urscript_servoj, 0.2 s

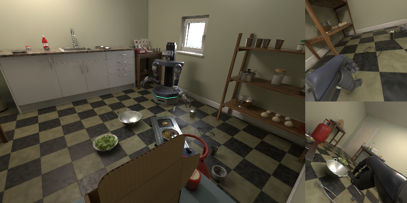R joints 4 -13 17 125 41 -43 -34, 469 -251 396, 64 6 -77, 76 7 64, 2, tips 16 33 125, 21 59 125, 5 41 129, -13 60 122, -28 62 109. L joints 6 13 30 80 -39 -48 73, 476 521 207, 40 16 -90, -2 -98 -19, 25, tips 15 -27 125, 21 -67 125, 4 -67 125, -13 -68 122, -28 -70 109. Torso joints 16. Base. Camera 2489 814 1241, -82 -36 -44, -41 91 3
servoj([0.0778, -0.2188, 0.2955, 2.1814, 0.7078, -0.7554, -0.5939]) # right
rq_move(251) # right
set_thumb([0.016, 0.033, 0.125]) # right
set_index([0.021, 0.059, 0.125]) # right
set_middle([0.005, 0.041, 0.129]) # right
set_ring([-0.013, 0.060, 0.122]) # right
set_little([-0.028, 0.062, 0.109]) # right
servoj([0.0980, 0.2279, 0.5170, 1.3944, -0.6864, -0.8326, 1.2705]) # left
rq_move(188) # left
set_thumb([0.015, -0.027, 0.125]) # left
set_index([0.021, -0.067, 0.125]) # left
set_middle([0.004, -0.067, 0.125]) # left
set_ring([-0.013, -0.068, 0.122]) # left
set_little([-0.028, -0.070, 0.109]) # left
set_torso([0.016])
set_base([0.000, 0.000, 0.0000])

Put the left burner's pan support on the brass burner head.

servoj([0.0776, -0.2189, 0.2948, 2.1807, 0.7064, -0.7543, -0.5934]) # right
rq_move(253) # right
set_thumb([0.015, 0.034, 0.125]) # right
set_index([0.021, 0.060, 0.126]) # right
set_middle([0.004, 0.041, 0.129]) # right
servoj([0.0983, 0.2283, 0.5170, 1.3934, -0.6862, -0.8322, 1.2700]) # left
set_index([0.021, -0.068, 0.125]) # left
set_base([-0.030, 0.042, -0.0433])
